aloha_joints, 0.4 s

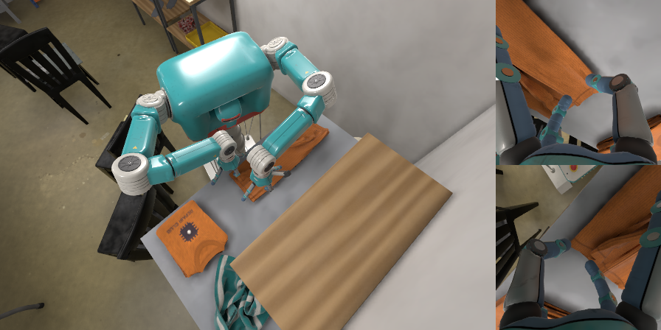R joints 106 48 -90 128 98 -72 86, 328 -109 52, 1 -1 -100, 97 23 1, 30, tips 0 -22 123, 97 0 108, 0 22 123, -95 0 110. L joints 112 22 -91 79 -69 77 90, 454 -32 80, 0 0 -100, 97 24 0, 30, tips 0 21 123, 96 0 108, 0 -21 123, -96 0 108. Torso joints 324. Base. Camera 740 -182 949, -40 15 -90, 47 88 -7
[1.951, 0.379, -1.589, 1.381, -1.210, 1.339, 1.567, 0.23, 0.000, 0.021, 0.123, 0.096, 0.000, 0.108, 0.000, -0.021, 0.123, -0.096, 0.000, 0.108, 1.849, 0.840, -1.578, 2.238, 1.710, -1.259, 1.499, 0.24, 0.000, -0.022, 0.123, 0.097, 0.000, 0.108, 0.000, 0.022, 0.123, -0.095, 0.000, 0.110, 0.324, 0.000, 0.000, 0.000]

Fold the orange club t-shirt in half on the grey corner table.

[1.893, 0.230, -1.621, 1.209, -1.244, 1.303, 1.540, 0.23, 0.000, 0.022, 0.123, 0.096, 0.000, 0.109, 0.000, -0.021, 0.123, -0.096, 0.000, 0.108, 1.808, 0.806, -1.608, 2.226, 1.646, -1.237, 1.512, 0.24, 0.000, -0.021, 0.123, 0.097, 0.000, 0.108, 0.000, 0.022, 0.123, -0.097, 0.000, 0.108, 0.324, 0.000, 0.000, 0.000]
